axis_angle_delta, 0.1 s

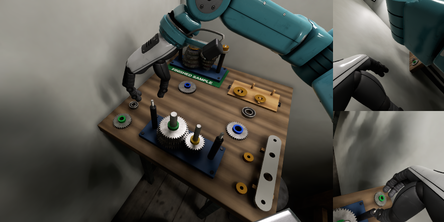R 453 -56 174, 0 0 -100, 20 98 0, 38, tips 15 20 124, 24 73 125, 6 73 125. L 152 361 205, 42 -23 -88, -77 42 -48, 96, tips 15 12 123, 21 -106 124, 4 -106 125. Base. Head -16 50. Camera 178 -21 434, 62 -18 -76, -27 -96 0

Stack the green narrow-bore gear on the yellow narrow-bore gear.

right position: 3.1 4.1 -1.5; rotation: 0.00 0.00 -1.00 2.0; gripper: 3.8; thumb: 0.0 0.0 0.0; index: 0.0 0.0 0.0; middle: 0.1 0.0 0.0
left position: 0.0 0.0 0.0
base: 0.0 0.0 0.0
